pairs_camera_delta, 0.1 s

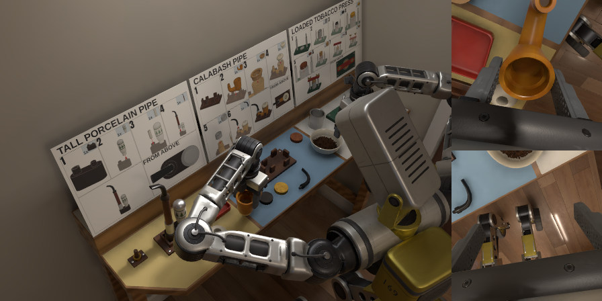R 411 -74 1388, 0 71 70, 88 -33 33, 110. L 60 144 1271, 0 71 71, 80 42 -43, 59. Base. Camera 1109, 0 -71 -70

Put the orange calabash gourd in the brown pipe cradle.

R: position x=+0 y=+0 z=+0 | L: position x=+11 y=-19 z=+11 rotation rx=-0.1 ry=-9.9 rz=-9.7 grip=-24 | base forward=+0 left=+0 turn_left=+0.0
